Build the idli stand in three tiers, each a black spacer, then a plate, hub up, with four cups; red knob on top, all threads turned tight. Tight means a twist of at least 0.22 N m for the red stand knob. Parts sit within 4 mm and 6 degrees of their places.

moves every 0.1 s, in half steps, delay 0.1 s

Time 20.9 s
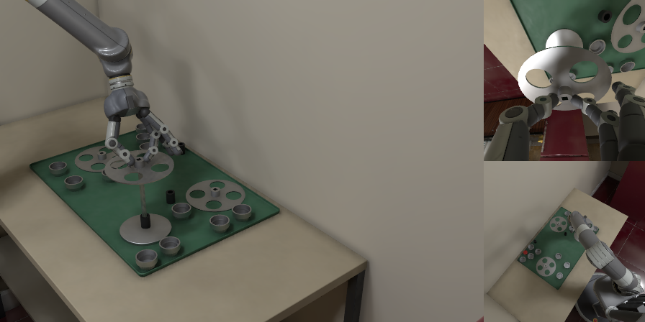C530 R435696593521589460591497541020t500478675i530595677m500521677r470596676e339578622

R499532498
R501534496
R501528496
R498522501
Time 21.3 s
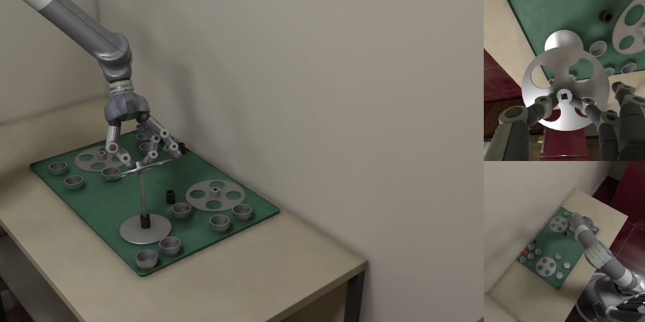C530 R435699593522589460591497541016t500479674i530595677m500518675r470596676e341579623

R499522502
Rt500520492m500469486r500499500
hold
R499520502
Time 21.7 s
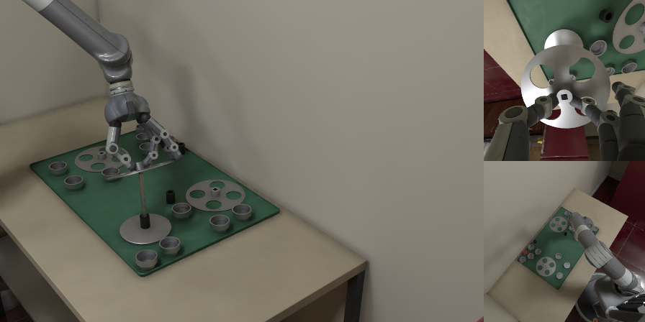C530 R435699593522589460591496541016t500479674i530595677m500518675r470595676e341580623

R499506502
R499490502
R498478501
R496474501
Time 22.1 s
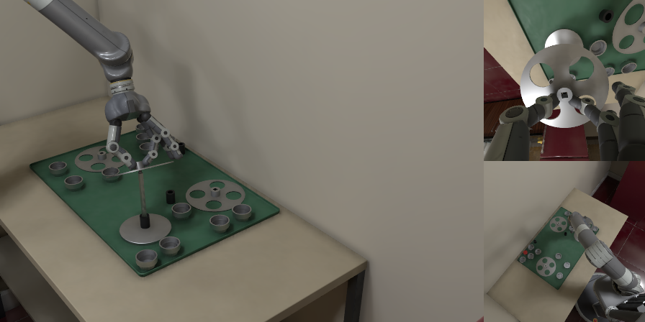C530 R435697592521589460591497541000t500487671i530595677m500505671r470595676e339578622

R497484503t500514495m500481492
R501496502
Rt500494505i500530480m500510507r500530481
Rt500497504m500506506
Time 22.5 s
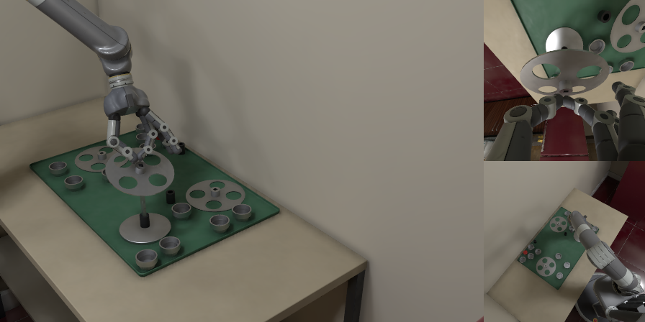C530 R435695593521589460591497541000t500486673i530602673m500505674r470602673e338577621

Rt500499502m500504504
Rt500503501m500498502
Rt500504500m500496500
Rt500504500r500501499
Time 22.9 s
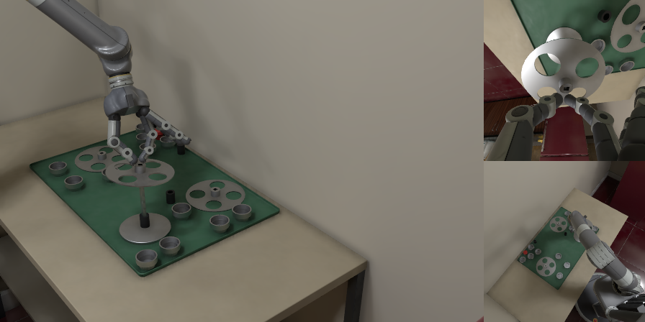C530 R435695593521589460591497541000t500486676i530624657m500508678r470624658e339577621

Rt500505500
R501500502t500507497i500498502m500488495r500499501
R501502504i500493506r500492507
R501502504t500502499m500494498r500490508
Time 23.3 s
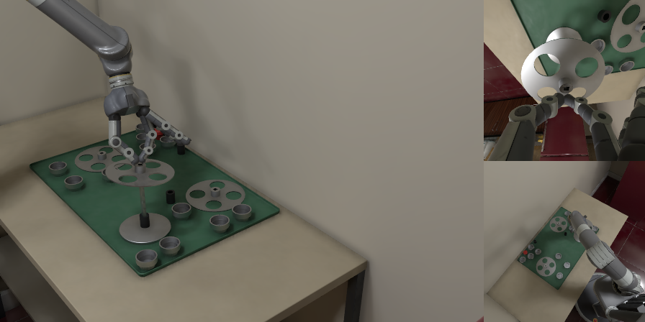C530 R435695593521589460591497541000t500489676i530623659m500507678r470622660e339578622

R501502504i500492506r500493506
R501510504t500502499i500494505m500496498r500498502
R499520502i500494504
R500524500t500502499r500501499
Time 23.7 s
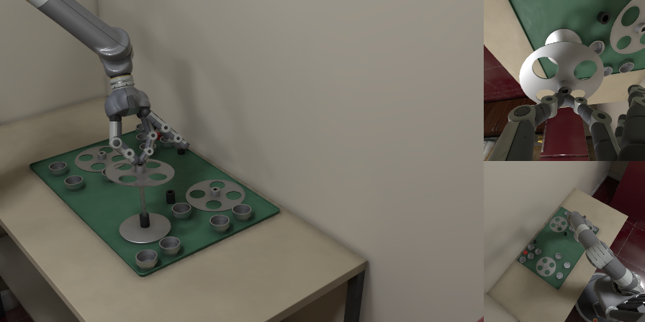C530 R435697594521589460591497541000t500488676i530614666m500507678r470615665e339579623

R500524500t500503499i500500499m500495498
R500530500t500512495i500499501m500482491
R500536500t500520490i500495503m500470483r500501499
R501536502t500523489i500492505m500466481r500499501
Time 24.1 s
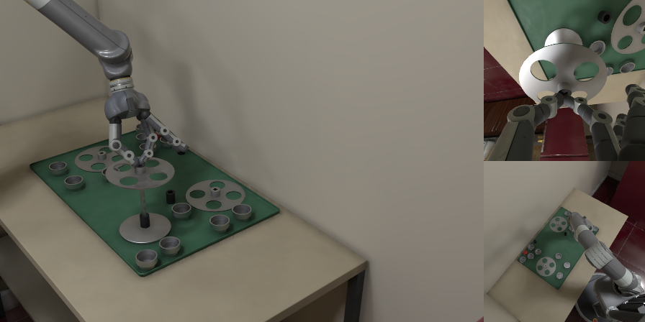C530 R435698594522589459591497541000t500488675i530611668m500505676r470613667e340579623

Ri500492505r500498501
Ri500492505r500498501
Ri500492504r500498501
Rr500494504
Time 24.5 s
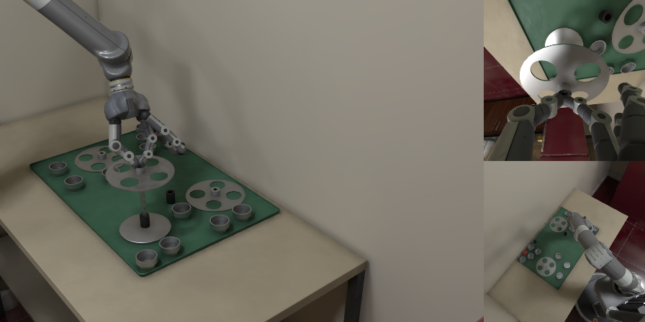C530 R435698593522589459591497541000t500488675i530601674m500505676r470609669e340579623

Ri500496502r500493504
Ri500496502
R501550504
R502570506502500501500r500497502
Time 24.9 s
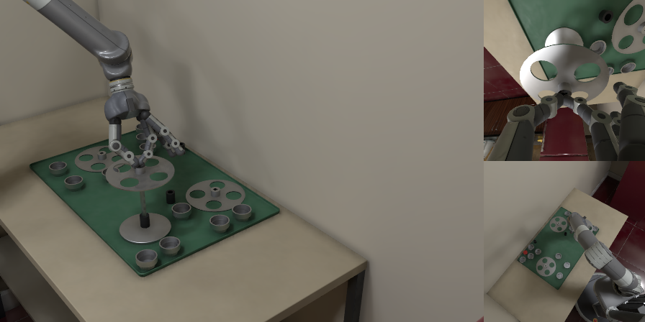C530 R435698593522588459591497541000t500488675i530596676m500504675r470602673e340580624

R500600508r500496502
R500622508501500504500m500469483r500497501
R500610506m500471483r500499500
R496582501t500523488m500471482r500498500
